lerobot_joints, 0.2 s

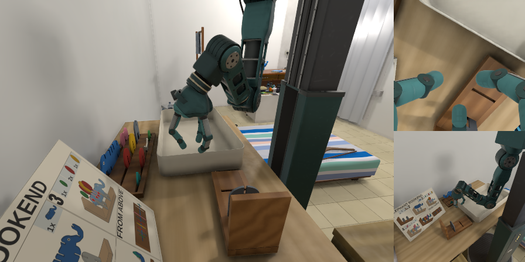R joints -62 3 131 -32 -104 -146, 275 242 160, 1 -3 -100, -98 -19 -1, 44, tips 0 -30 153, 27 15 152, -26 15 152. Torso joints 720. Base. Camera 230 681 404, 8 -90 -42, -100 -7 -2
{"j1.pos": -62.2, "j2.pos": 2.8, "j3.pos": 131.0, "j4.pos": -32.3, "j5.pos": -104.2, "j6.pos": -146.1, "grip.pos": 30, "thumb_x.pos": 0.0, "thumb_y.pos": -30.0, "thumb_z.pos": 152.7, "index_x.pos": 26.7, "index_y.pos": 15.4, "index_z.pos": 152.1, "middle_x.pos": -26.5, "middle_y.pos": 15.3, "middle_z.pos": 152.3, "t1.pos": 719.6, "forward.pos": 0.0, "left.pos": 0.0, "turn_left.pos": 0.0}

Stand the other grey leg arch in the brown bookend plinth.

{"j1.pos": -52.7, "j2.pos": 2.2, "j3.pos": 131.3, "j4.pos": -31.5, "j5.pos": -102.8, "j6.pos": -147.4, "grip.pos": 30, "thumb_x.pos": 0.0, "thumb_y.pos": -30.0, "thumb_z.pos": 152.7, "index_x.pos": 26.5, "index_y.pos": 15.1, "index_z.pos": 152.0, "middle_x.pos": -27.2, "middle_y.pos": 15.5, "middle_z.pos": 152.2, "t1.pos": 719.6, "forward.pos": -0.1, "left.pos": 0.0, "turn_left.pos": 0.0}
